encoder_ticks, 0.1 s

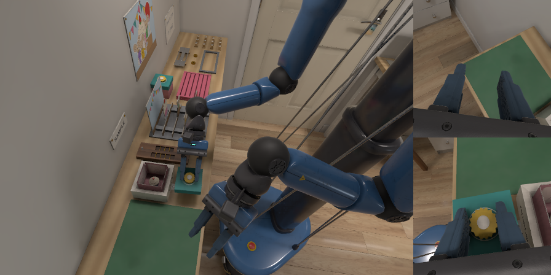R joints -19 -3 91 45 -70 106, 424 56 87, 11 74 -67, 99 -12 3, 37. L joints -8 -21 137 -31 -86 -137, 396 286 232, 50 44 -74, 66 -75 0, 44. Torso joints 782. Base. Camera 434 403 724, -9 -62 -78, -100 6 7
1837,2019,3088,2561,1256,3251,37,1958,1809,3608,1699,1065,489,44,782,0,0,2048

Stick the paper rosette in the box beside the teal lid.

1862,2025,3151,2562,1207,3282,36,1958,1810,3607,1699,1064,489,44,782,0,0,2048
